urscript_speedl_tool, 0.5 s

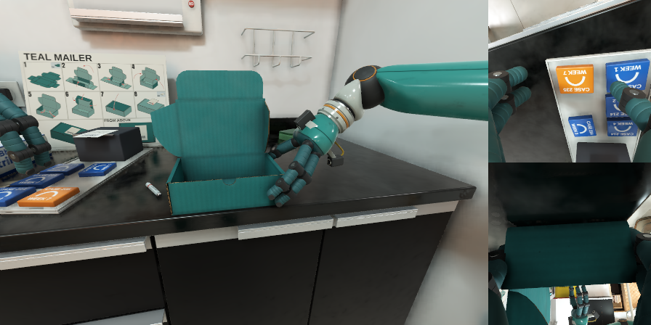R 46 154 338, -72 68 -13, 18 0 -98, 112, tips 0 -66 147, 12 61 148, -12 66 148. L -339 93 261, 13 99 9, -98 11 18, 84, tips 0 51 146, 12 -51 147, -12 -49 147. Base. Head -3 20. Camera 181, 0 34 94, 100 0 0

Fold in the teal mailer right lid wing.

speedl(in_tool([0.000, 0.000, 0.000, 0.00, 0.00, 0.00]), a=5) # right
rq_move(59) # right
set_thumb([0.000, 0.000, 0.000]) # right
set_index([0.000, 0.000, 0.000]) # right
set_middle([0.000, 0.000, 0.000]) # right
speedl(in_tool([0.035, 0.122, 0.030, -0.19, 0.10, -0.25]), a=5) # left
rq_move(111) # left
set_thumb([0.000, -0.010, 0.000]) # left
set_index([0.000, 0.014, 0.000]) # left
set_middle([0.000, 0.011, 0.000]) # left
set_base([0.000, 0.000, 0.000])
set_head([0.00, 0.00])
